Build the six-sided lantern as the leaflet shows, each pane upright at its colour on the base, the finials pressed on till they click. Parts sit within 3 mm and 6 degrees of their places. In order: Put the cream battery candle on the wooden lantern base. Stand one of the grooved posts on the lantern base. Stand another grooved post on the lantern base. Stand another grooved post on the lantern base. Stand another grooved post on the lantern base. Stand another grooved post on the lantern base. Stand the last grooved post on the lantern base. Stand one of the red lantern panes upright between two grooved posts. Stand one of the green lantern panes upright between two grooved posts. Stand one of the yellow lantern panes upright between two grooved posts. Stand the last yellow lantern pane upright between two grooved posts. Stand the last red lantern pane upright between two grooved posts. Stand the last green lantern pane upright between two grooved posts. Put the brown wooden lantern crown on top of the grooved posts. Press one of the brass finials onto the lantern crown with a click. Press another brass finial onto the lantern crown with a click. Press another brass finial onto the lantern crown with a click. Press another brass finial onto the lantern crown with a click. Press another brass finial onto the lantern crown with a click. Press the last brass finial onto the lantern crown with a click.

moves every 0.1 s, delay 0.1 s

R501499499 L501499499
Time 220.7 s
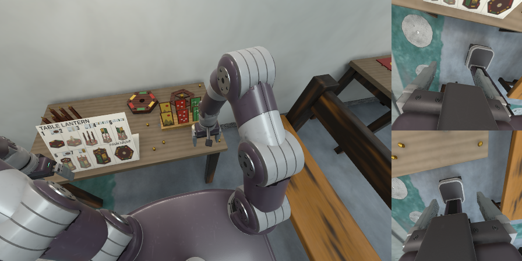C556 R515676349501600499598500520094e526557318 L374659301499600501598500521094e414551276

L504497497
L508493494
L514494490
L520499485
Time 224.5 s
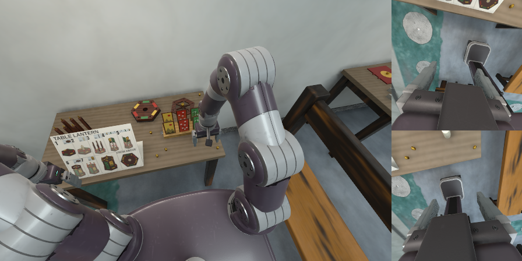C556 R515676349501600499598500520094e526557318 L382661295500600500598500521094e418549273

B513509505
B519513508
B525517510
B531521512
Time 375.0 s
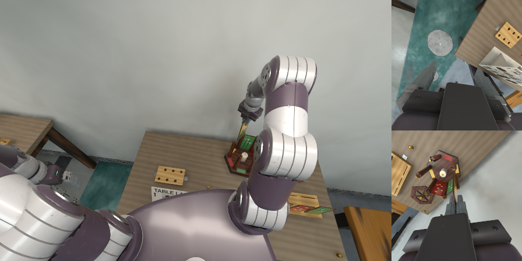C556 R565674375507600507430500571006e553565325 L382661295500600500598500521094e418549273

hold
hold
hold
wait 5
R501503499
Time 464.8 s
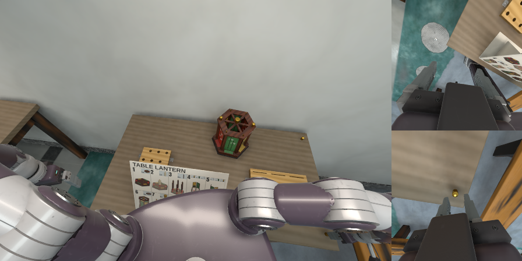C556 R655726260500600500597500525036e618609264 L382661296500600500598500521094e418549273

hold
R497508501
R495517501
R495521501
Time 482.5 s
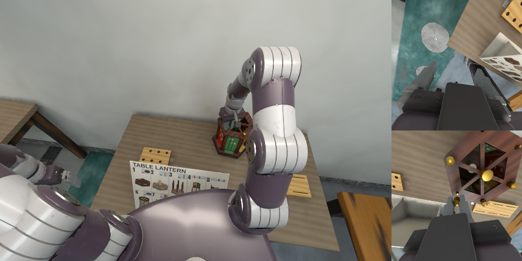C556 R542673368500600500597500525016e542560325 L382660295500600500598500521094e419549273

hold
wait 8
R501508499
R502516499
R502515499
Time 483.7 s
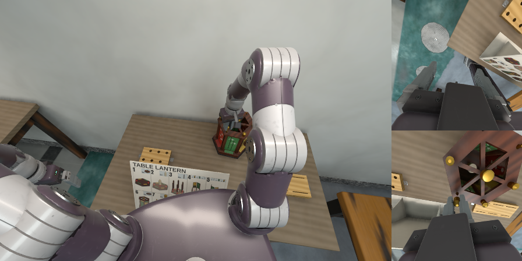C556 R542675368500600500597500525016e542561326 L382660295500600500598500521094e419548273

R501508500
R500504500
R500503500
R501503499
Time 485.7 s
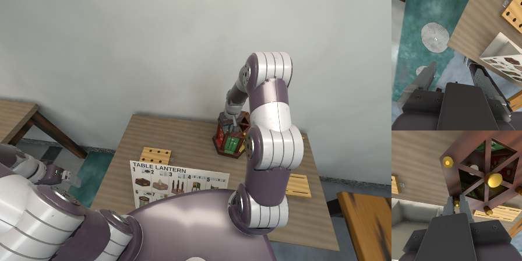C556 R543681369500600500597499525016e543566331 L382660296500600500598500521094e419549273

hold
hold
R501505498
R501502498
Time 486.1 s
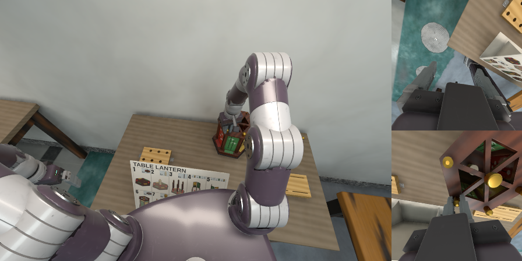C556 R543682369501600500597499525016e543566331 L382661296500600500598500521094e419549273

hold
hold
hold
R500502499500500501514
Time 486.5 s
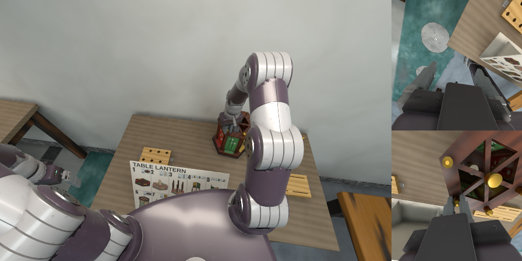C556 R543681369501600500597499525016e543565330 L382660295500600500598500521094e419549273

hold
R501501499
R501499499500500500500
hold
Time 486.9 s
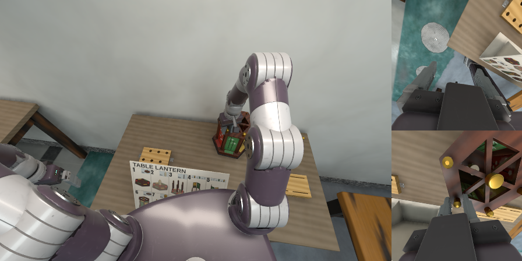C556 R542682368500600500597500525030e543566330 L382660295500600500598500521094e419549272

hold
hold
hold
R501485499
R504469499
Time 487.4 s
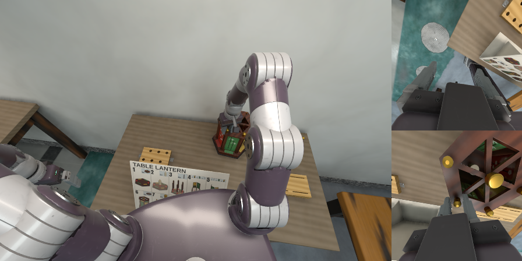C556 R542682368500600500597500525030e543566330 L382660295500600500598500521094e419548273

R517459498
R533458498
R547463500
R552472500
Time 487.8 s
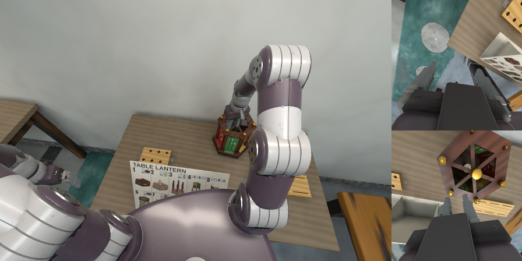C556 R549667368500600501597500525030e547557322 L382660295500600500598500521094e419548273

R542487500
R527500500
R512504500
hold
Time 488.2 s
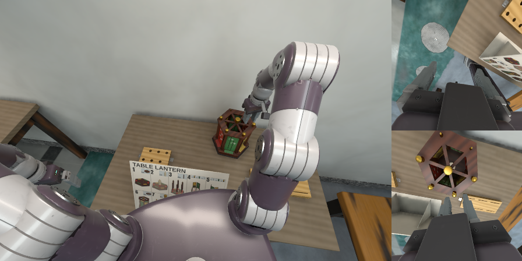C556 R565661369499600500597501525030e554555320 L382660295500600500598500521094e418549273

hold
hold
R501499498
hold
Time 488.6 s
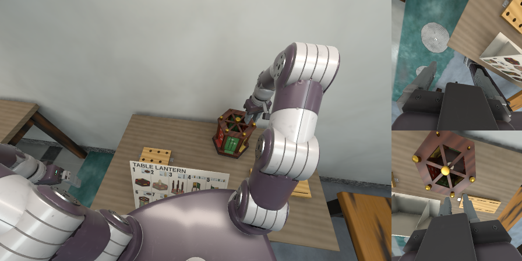C556 R567661369500600500597500525030e555555320 L382660295500600500598500521094e419549273

hold
R501499498
hold
hold
hold
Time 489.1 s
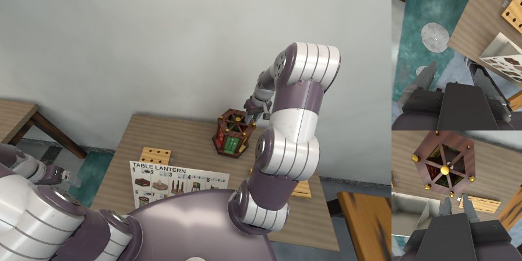C556 R567661368500600500597500525030e555555319 L382660295500600500598500520094e418549273

hold
B499497500
B498488500
B497476500
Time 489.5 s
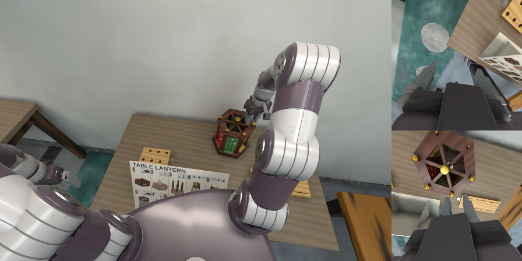C556 R567661368500600500597500525030e555555319 L382661295500600500598500520094e419549273

B495463500
B494453499
B493444499
B492439500
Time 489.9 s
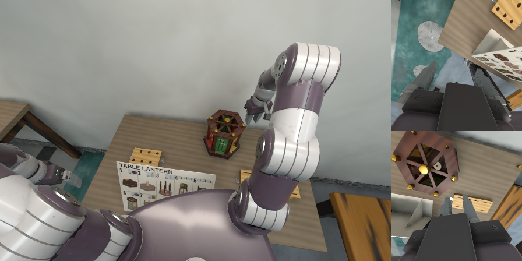C556 R568661368500600500597500525030e553555320 L383660295500600500598500520094e417548272

B491436500
B491436499
B492439499
B493446500
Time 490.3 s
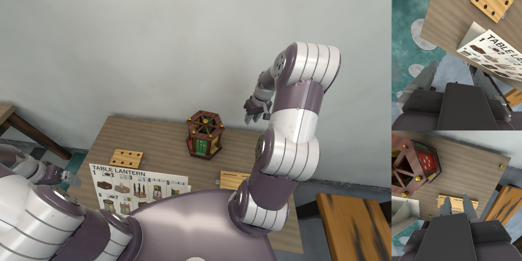C556 R567661368500600500597500525030e551555319 L382660295500600500598500521094e415549272

B494454500
B495464500
B497476500
B499489500
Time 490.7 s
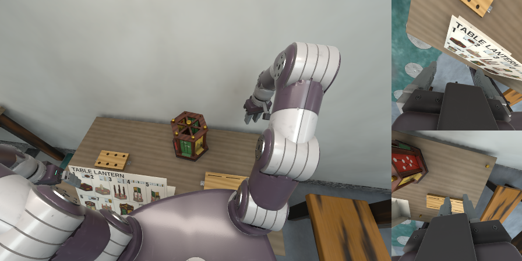C556 R566662368499600500597501525030e551555319 L381660295500600500598500521094e415549272

hold
hold
hold
R502500499
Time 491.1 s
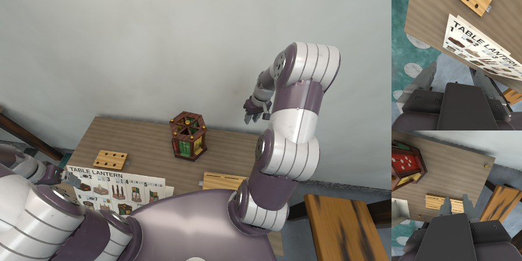C556 R567661368500600500597500525030e555555319 L382661295500600500598500521094e419549273

hold
hold
hold
hold
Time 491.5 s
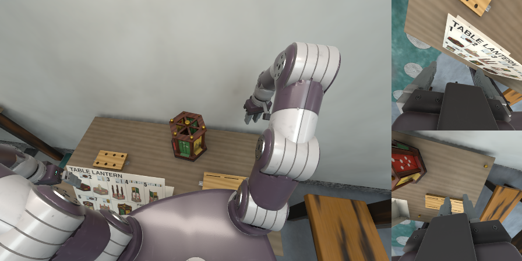C556 R566661368500600500597500525030e554555320 L382660295500600500598500521094e418548273

hold
hold
R508506501500501500506
R515514504500503500500
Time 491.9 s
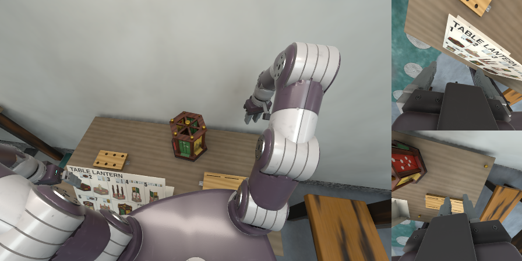C556 R567661369500600500597500525030e555555320 L382660295500600500598500520094e419549273

R525529509500504500500
R532541512500505500500
R536549513501506500500
R537551512501507499500
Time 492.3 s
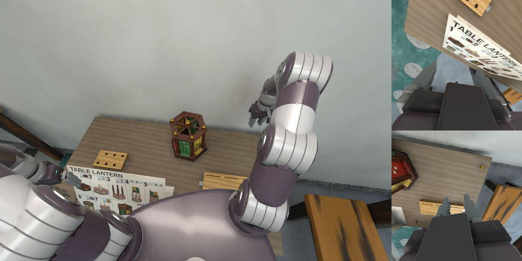C556 R578675373499600499598501519036e561564327 L382660295500600500598500521094e418549273

R537551512501507499500
R537551512501506499500
R537551513501506499500
R536552513501506499500
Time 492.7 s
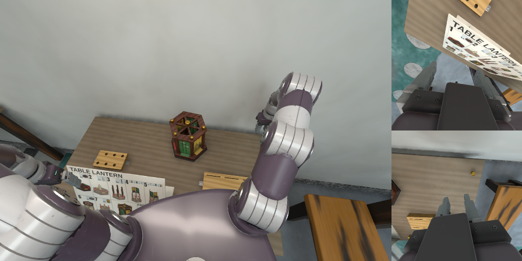C556 R593697378499600499600501509036e572584336 L382660295500600500598500521094e418548272

R535552512501506499500
R532550511502506499500
R524541508502504499500
R515530504501503498500
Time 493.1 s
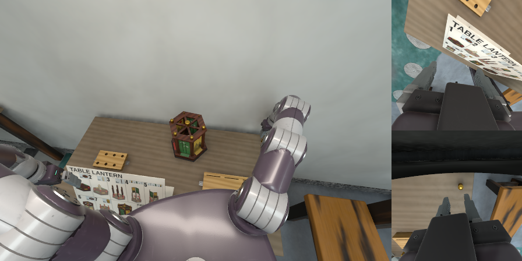C556 R606719383499600499600501501036e581610340 L382660295500600500598500521094e418548272

R506515502
R501504500
R500499500
R500499499501500500500
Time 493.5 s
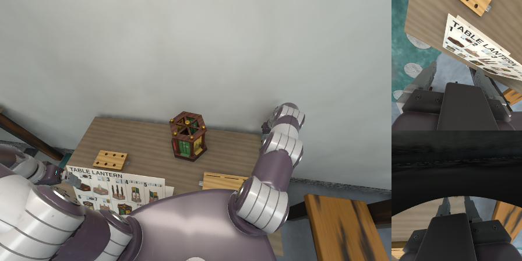C556 R609725384500600499600500499036e583621340 L382660295500600500598500521094e418548272

hold
hold
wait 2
R499498500
R499498501
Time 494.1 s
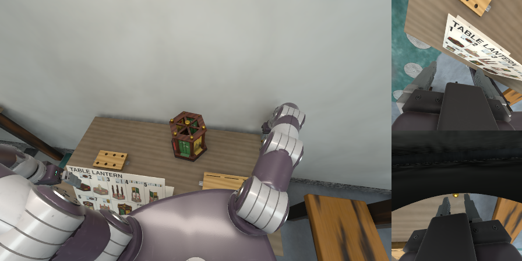C556 R609725384500600500600500499036e583621340 L382660295500600500598500521094e418548272

R499499500
hold
hold
hold
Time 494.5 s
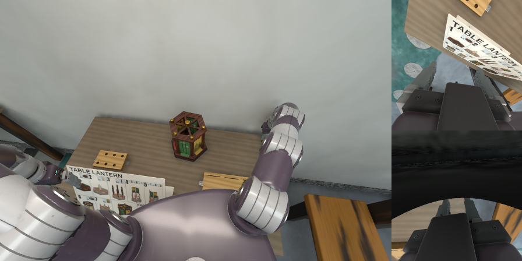C556 R609725384500600500600500499036e583621340 L382660295500600500598500521094e418548272

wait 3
R499508499
R498518499
R498521499
R499518499
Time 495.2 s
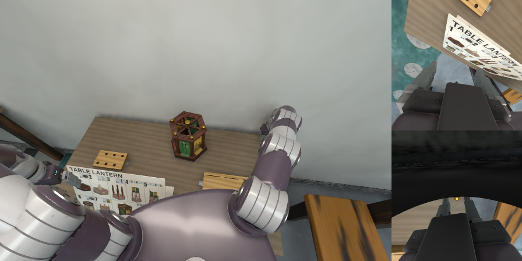C556 R609730384500600500600500499036e582625340 L382660295500600500598500521094e418548272

R500511499
R500503499
hold
hold
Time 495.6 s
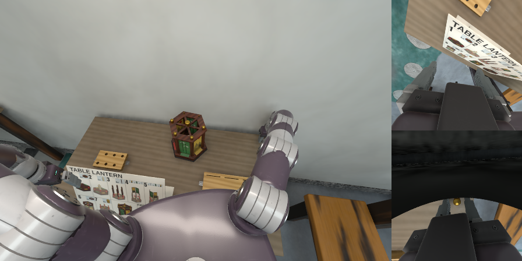C556 R608734384500600500600500499036e582631339 L382660295500600500598500521094e418548272

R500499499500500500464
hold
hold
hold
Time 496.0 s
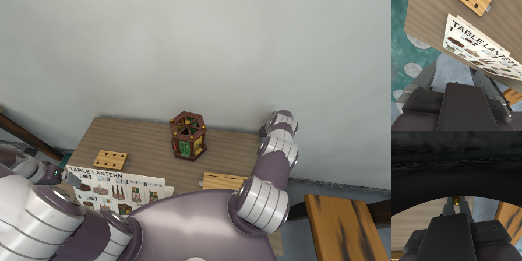C556 R608734384500600500600500499016e582631339 L382660295500600500598500521094e418549272

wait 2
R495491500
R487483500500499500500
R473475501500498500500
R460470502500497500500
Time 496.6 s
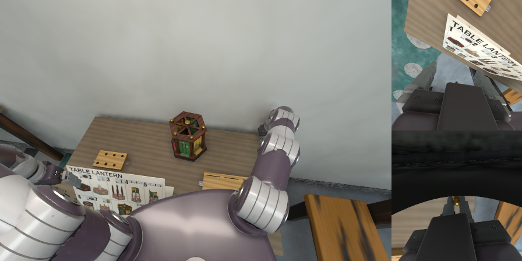C556 R605730384500600500600500500017e581626340 L382660295500600500598500521094e418548272

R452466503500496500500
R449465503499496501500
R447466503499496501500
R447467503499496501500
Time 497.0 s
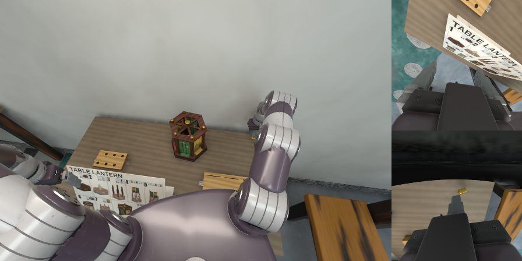C556 R585716386501600501600499505000e571607344 L382660295500600500598500521094e418548272

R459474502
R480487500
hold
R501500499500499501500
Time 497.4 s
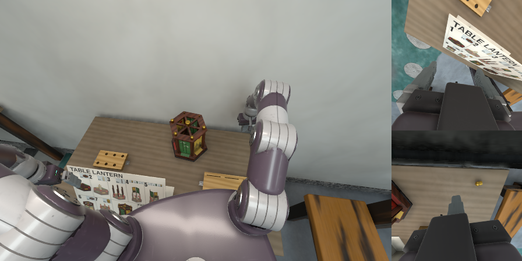C556 R572708387501600500600499508000e561596345 L382660295500600500598500520094e419548272

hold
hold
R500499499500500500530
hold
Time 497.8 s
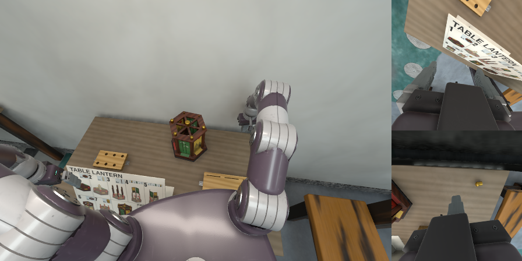C556 R572708387500600500600500509000e561596344 L382660295500600500598500521094e418548272

R500499499
hold
hold
hold
R502497491500505499506
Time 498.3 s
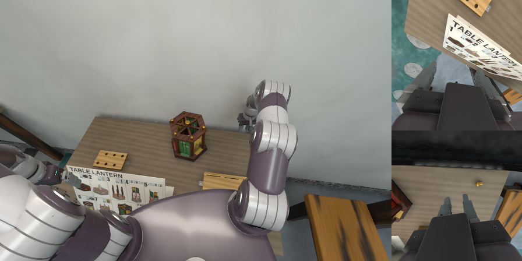C556 R572708387500600500600500509030e561596344 L382660295500600500598500521094e418548272

R504496484501511497500
R507499482501518495500
R510504483501523494500
R513508489502528493500
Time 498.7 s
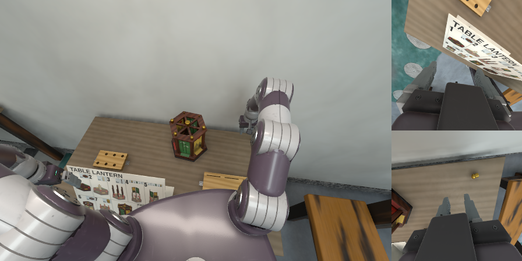C556 R574708382506600501599495489036e561593343 L382660295500600500598500521094e418548272

R515509497504531492500
R515510501505533492500
R515509503506534492500
R515509505507534491500
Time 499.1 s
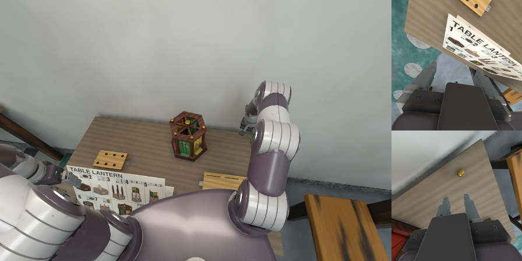C556 R580712380517599501583486446036e561596343 L382660295500600500598500521094e418549272

R515509507508533491500
R515510508510532491500
R515511508511532491500
R515512507512532491500
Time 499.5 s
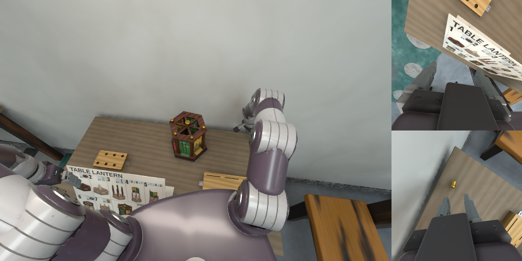C556 R587717383530595501546486412036e560604344 L382660295500600500598500521094e418548272

R515513507512530492500
R512513506510523493500
R508513503508515495500
R504507502505507497500
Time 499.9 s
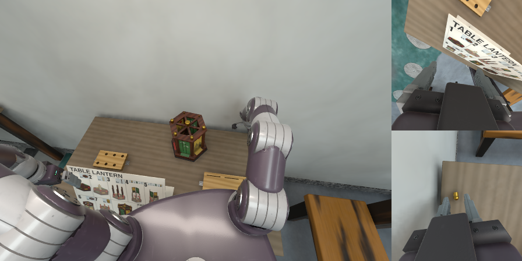C556 R592723386541591501508497400036e559614344 L382660295500600500598500521094e418548272

R501502500502502499500
hold
hold
hold
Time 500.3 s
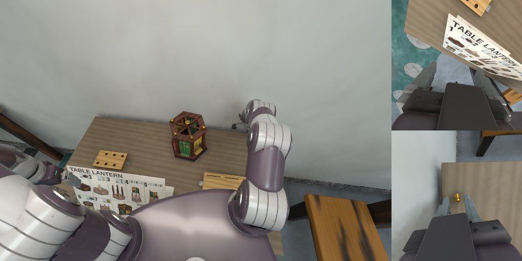C556 R593724387542591502505500400036e559617344 L382660295500600500598500521094e418548272

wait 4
R500507500
R499516500500499500500
R499520500
R500517500500499500500
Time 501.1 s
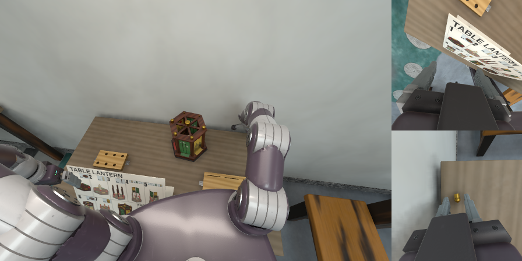C556 R592728387542591502505500400036e559621344 L382660295500600500598500521094e418548272

R500512499
R500508499
hold
hold
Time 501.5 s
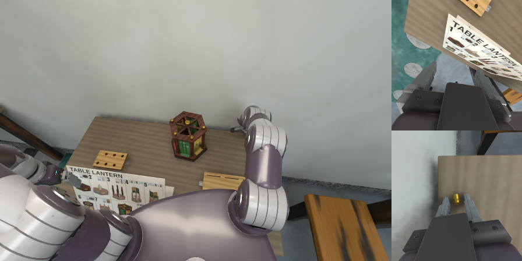C556 R592734387542591502506500400036e558627344 L382660295500600500598500521094e418548272

hold
R500500499500500500464
hold
hold
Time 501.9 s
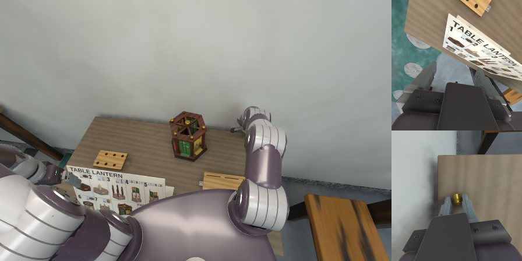C556 R592734387542591502506500400017e558627344 L382660295500600500598500521094e418548272

hold
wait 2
R499489499
R499479499
R498474499499502502500
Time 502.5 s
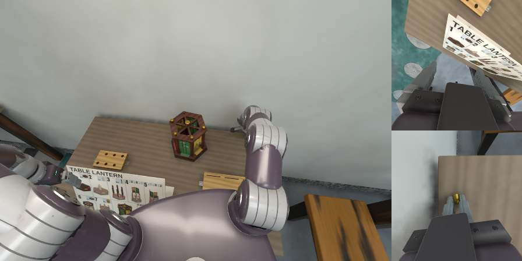C556 R592731387542591503506500400016e558626343 L382660295500600500598500521094e418549272

R497476496499506504500
R494482493499513509500
R490490490500521515500
R487497490503526519500
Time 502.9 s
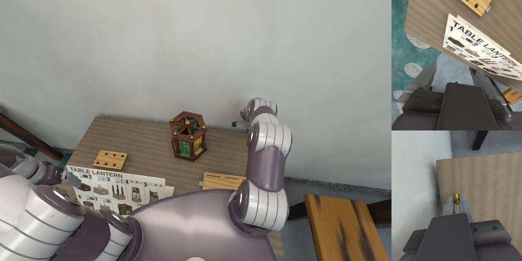C556 R590723385534594497493499400016e559616344 L382660295500600500598500521094e419548272

R486501490507528522500
R486502491509528523500
R486502493511527524500
R486501495516525524500
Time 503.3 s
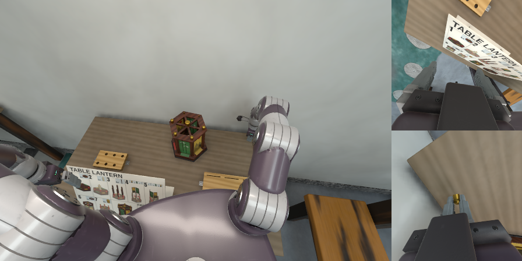C556 R584724381503600499454500411016e567611342 L382660295500600500598500521094e418548272

R488500498520522523500
R492499499523520521500
R493498500525518521500
R494498501527516521500
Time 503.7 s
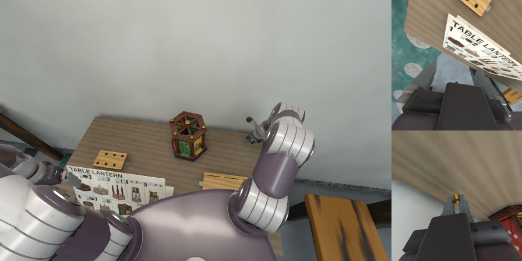C556 R578725380476592530428504431016e575611334 L382660295500600500598500521094e418549272

R495499502528514521500
R496502502528513521500
R497506501526511520500
R498511499518507514500e503546481 Le500499500
